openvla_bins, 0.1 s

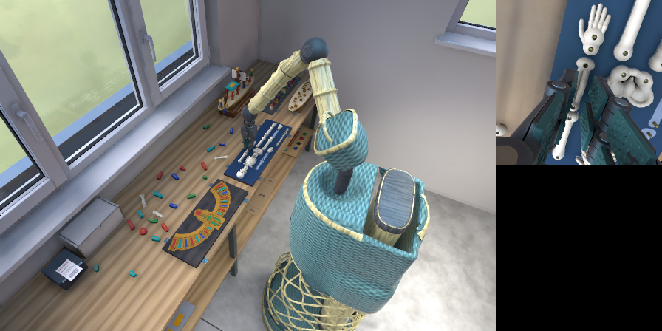R 2 -118 1882, -2 68 73, 87 37 -32, 15. Base. Camera 1348, 1 -68 -73

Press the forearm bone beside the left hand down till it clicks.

128 128 128 128 128 128 4 128 128 128
